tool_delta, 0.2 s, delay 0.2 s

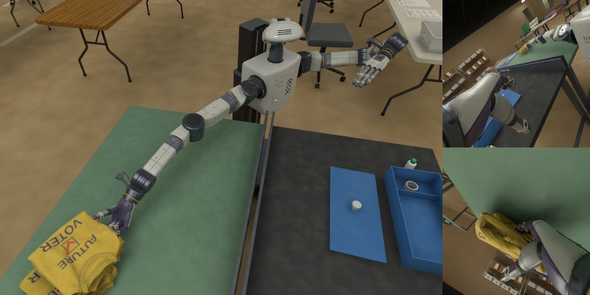R -423 885 483, -54 -28 -79, -15 96 -24, 96, tips 15 -12 123, 24 106 124, 6 107 125, -10 40 66, -21 39 60. L 625 721 1114, -29 92 -25, 71 39 58, 96, tips 15 12 123, 21 -105 124, 4 -106 125, -13 -107 122, -27 -101 104. Camera 1769, 0 71 70, 100 0 0

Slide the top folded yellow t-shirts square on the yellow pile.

R499500498t500501501i500501500m500500500r500500500l500500500 Lt500500500i500500500m500500500r500500500l499497499
